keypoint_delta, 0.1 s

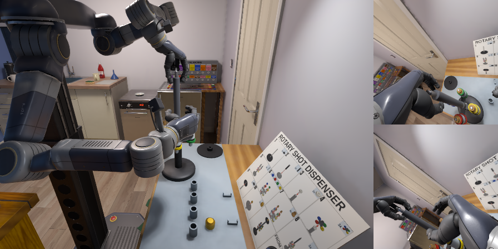R -25 209 560, -25 -2 97, 97 1 25, 44, tips 15 17 124, 24 77 126, 6 76 125, -10 40 66, -21 39 59. L -39 135 702, 0 100 0, -78 0 -62, 34, tips 15 -22 124, 24 -72 126, 7 -71 125, -10 -41 66, -22 -39 60. Base. Camera 565, 0 42 91, 100 0 0

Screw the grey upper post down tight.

R500500499495500500504500502t500499500i500500500m500500500r500500500l500500500 L500500499496500498503500504t500501500i500500500m500500500r500500500l500500500 B500500500
